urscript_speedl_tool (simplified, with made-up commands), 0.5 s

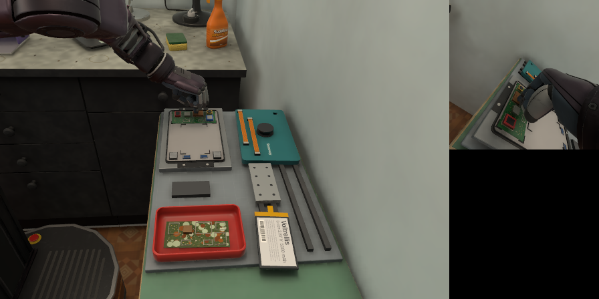R -47 398 656, 16 99 2, 98 -16 9, 0, tips 18 37 67, 15 39 104, 5 37 62, -9 34 56, -19 32 51. Base. Camera 1317, 3 61 79, 100 -5 0

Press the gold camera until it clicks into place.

speedl(in_tool([0.007, 0.051, 0.013, 0.00, 0.00, 0.00]), a=5)
rq_move(255)
set_thumb([0.000, 0.000, 0.000])
set_index([0.001, -0.006, -0.001])
set_middle([0.000, 0.000, 0.000])
set_ring([0.000, 0.000, 0.000])
set_little([0.000, 0.000, 0.000])
set_base([0.000, 0.000, 0.000])
